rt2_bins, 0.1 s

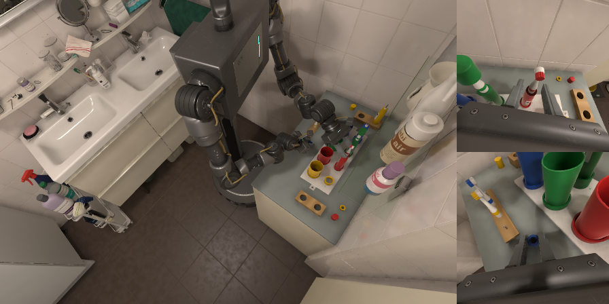R 413 48 17, 43 58 -69, 80 -60 0, 23. L 574 -24 170, 73 -30 -61, -38 -92 0, 36. Base. Camera 470 -590 1093, -34 34 -88, 87 47 -16

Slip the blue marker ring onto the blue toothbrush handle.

0 128 128 131 128 128 128 214 125 129 134 128 128 128 171 128 128 128
